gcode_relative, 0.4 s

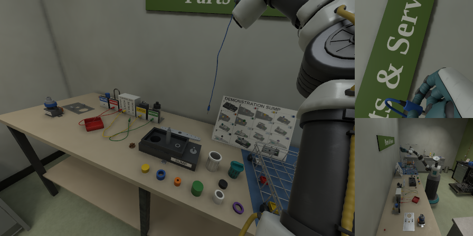R 490 -694 689, 84 -35 42, -34 -94 -10, 0, tips 19 36 105, 19 58 107, 7 45 63, -10 43 56, -22 41 51. Base. Head -43 20. Camera 155 -69 464, 61 -64 -47, -67 -73 12

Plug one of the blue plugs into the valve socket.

G91 G1 X-14.9 Y41.4 Z4.0 A3.6 B-2.5 C6.4 S0.0
